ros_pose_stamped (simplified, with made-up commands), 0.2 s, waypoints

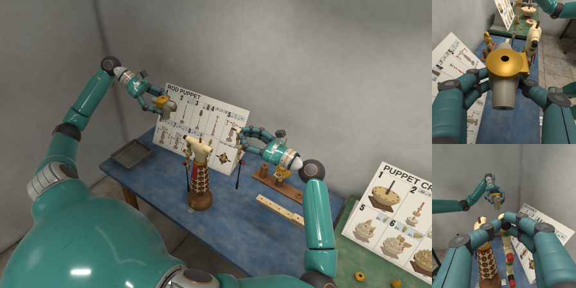R 542 -61 385, 6 100 -1, 100 -6 1, 3, tips 0 -11 145, 12 7 146, -12 10 147. L 522 282 340, 20 -85 -49, -98 -22 -1, 34, tips 0 26 145, 12 -25 147, -12 -24 147. Base. Camera -80 -380 991, 60 41 -69, 60 -80 4
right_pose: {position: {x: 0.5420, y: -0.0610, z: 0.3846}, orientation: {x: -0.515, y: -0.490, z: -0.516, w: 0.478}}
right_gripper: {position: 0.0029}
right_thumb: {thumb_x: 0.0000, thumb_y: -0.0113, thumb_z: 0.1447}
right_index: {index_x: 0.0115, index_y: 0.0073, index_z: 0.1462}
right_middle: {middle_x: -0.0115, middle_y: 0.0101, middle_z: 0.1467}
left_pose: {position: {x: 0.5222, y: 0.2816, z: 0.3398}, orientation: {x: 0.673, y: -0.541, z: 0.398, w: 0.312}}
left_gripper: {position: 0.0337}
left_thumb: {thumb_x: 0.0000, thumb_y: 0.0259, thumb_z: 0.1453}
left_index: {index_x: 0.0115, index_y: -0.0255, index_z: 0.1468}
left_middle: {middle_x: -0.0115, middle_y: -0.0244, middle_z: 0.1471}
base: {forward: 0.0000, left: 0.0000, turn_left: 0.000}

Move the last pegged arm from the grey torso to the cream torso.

right_pose: {position: {x: 0.5141, y: -0.0687, z: 0.3616}, orientation: {x: -0.517, y: -0.487, z: -0.519, w: 0.476}}
right_gripper: {position: 0.0000}
right_thumb: {thumb_x: 0.0000, thumb_y: 0.0009, thumb_z: 0.1382}
right_index: {index_x: 0.0115, index_y: -0.0025, index_z: 0.1417}
right_middle: {middle_x: -0.0115, middle_y: -0.0029, middle_z: 0.1407}
left_pose: {position: {x: 0.5044, y: 0.3190, z: 0.3097}, orientation: {x: 0.698, y: -0.511, z: 0.407, w: 0.294}}
left_gripper: {position: 0.0191}
left_thumb: {thumb_x: 0.0000, thumb_y: 0.0104, thumb_z: 0.1404}
left_index: {index_x: 0.0115, index_y: -0.0125, index_z: 0.1435}
left_middle: {middle_x: -0.0115, middle_y: -0.0128, middle_z: 0.1439}
base: {forward: 0.0000, left: -0.0002, turn_left: 0.000}
